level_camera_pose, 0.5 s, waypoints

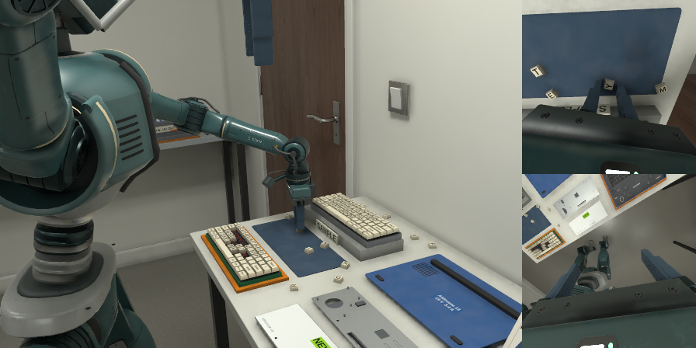R -6 48 600, 0 100 0, 10 0 -99, 110. L 71 570 1250, 0 100 0, -10 0 99, 28. Base. Camera 599, -2 32 95, 100 6 0
R498512400500600500510500401110 L518642563500600500490500599028 B500500500

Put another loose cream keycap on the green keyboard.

L518646563500600500490500599028
